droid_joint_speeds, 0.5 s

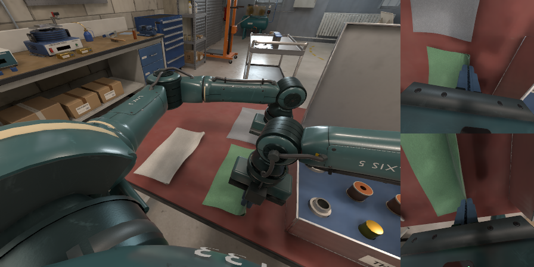R joints 104 -3 -104 100 -79 70 -98, 315 110 33, -1 7 -100, 31 -95 -7, 2. L joints 85 34 -86 91 85 -96 74, 494 164 32, -2 7 -100, 30 -95 -8, 2. Torso joints 278. Base. Head 43 40. Camera 92 58 416, 56 52 -64, 68 -73 0

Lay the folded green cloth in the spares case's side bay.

[0.22, -0.05, 0.20, -0.11, 0.26, 0.26, -0.06, 0.97, 0.17, 0.06, 0.14, 0.02, 0.18, -0.16, -0.01, 0.98, 0.004, 0.000, 0.000, 0.000, 0.00, 0.00]
